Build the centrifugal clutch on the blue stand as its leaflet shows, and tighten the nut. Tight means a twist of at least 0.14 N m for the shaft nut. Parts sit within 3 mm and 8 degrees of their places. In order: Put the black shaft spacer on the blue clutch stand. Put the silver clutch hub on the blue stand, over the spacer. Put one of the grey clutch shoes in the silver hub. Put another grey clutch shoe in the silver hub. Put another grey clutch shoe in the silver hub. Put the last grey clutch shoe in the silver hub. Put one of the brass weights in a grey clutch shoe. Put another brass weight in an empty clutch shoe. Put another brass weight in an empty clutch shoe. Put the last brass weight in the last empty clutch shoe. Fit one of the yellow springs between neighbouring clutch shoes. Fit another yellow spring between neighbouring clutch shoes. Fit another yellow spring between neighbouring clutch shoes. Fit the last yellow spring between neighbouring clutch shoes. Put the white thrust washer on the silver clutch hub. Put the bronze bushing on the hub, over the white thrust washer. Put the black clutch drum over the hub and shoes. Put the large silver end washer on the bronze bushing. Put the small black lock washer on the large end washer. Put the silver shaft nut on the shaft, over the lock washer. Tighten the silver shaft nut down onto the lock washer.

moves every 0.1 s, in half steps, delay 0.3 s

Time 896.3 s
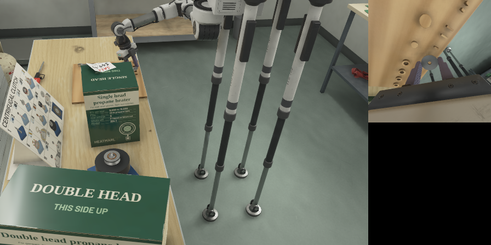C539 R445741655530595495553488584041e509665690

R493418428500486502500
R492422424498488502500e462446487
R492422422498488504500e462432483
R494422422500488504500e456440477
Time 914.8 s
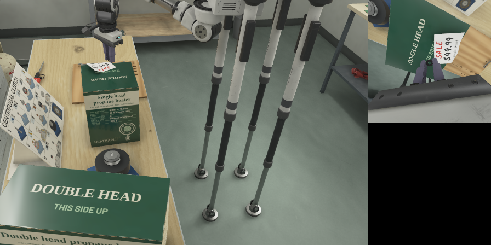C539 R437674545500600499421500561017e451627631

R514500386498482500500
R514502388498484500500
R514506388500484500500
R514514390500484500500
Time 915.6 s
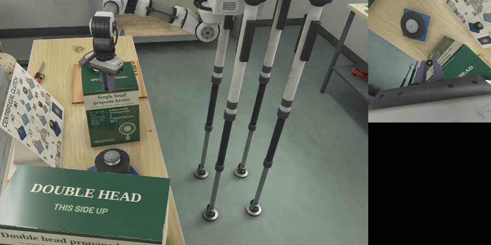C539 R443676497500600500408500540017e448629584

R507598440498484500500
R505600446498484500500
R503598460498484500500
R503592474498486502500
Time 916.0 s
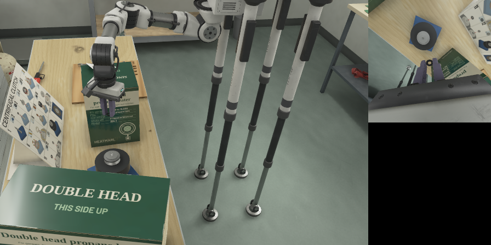C539 R445693481500600500404500528017e450639569

R500578488498490502500
R500560496500492500500
R498540500500494500500
R498524500
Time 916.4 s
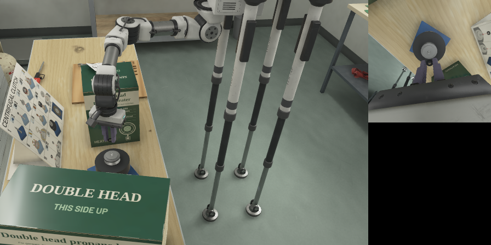C539 R446713473500600499401500517017e452649563

R500512500
hold
hold
hold
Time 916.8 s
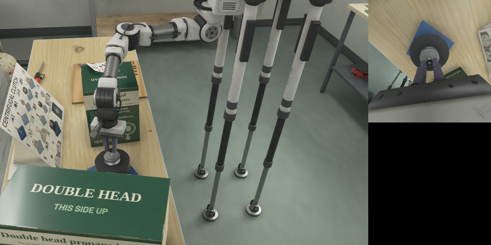C539 R446721472500600499401500514017e452653562

hold
R500502500
R500506498
R500508498
R500510500
R500512500
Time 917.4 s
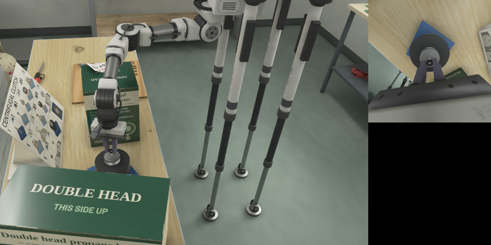C539 R446722472500600499401500514017e452653562

R500512500
R500514500
R500518498
R500514498
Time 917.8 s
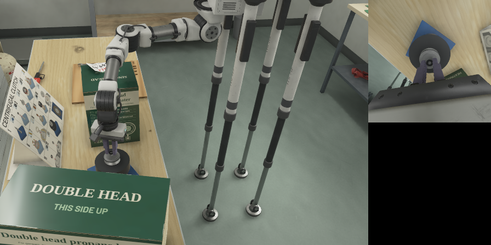C539 R446723472500600499401500514017e452654562

R500508498
hold
hold
R500500500
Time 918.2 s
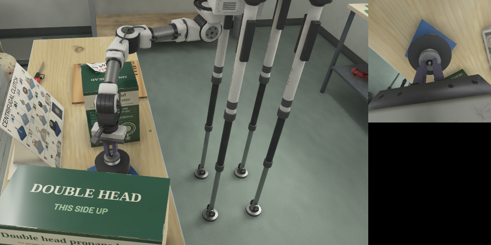C539 R446726472500600499401500514017e452655562

hold
hold
hold
R500500500500500500510
R500500500500500500507
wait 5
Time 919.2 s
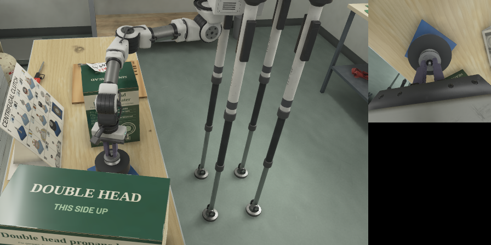C539 R446726472499600499401500514024e452655562

hold
R500492498
R500480498
R500456500500502500500
R500436504500504500497
R498414510500508500500
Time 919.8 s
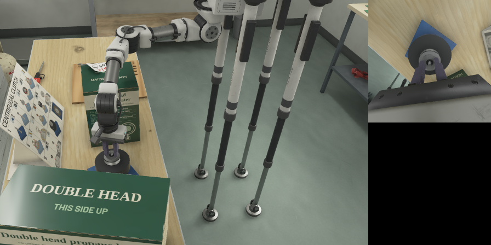C539 R446724472499600499401500514024e452654562

R498402518500512500500
R495398532500514500500
R495402546500514500500
R495404556500514498500
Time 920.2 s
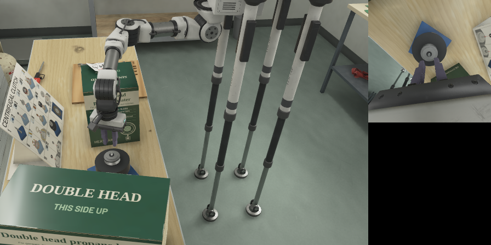C539 R446707474499600498402499519021e451645565

R495408560500514498500
R493416568502514500500
R492426578502514500500
R490446590500514498500
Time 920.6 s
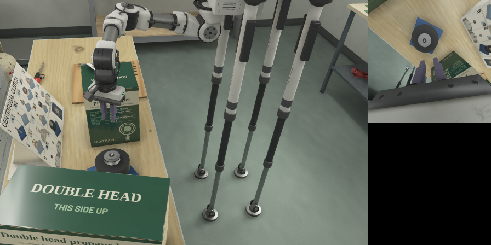C539 R445686486499600498404500530021e449634576

R488468602500514498500
R488486608502514500500
R490496610502514500500
R488500610500514500500
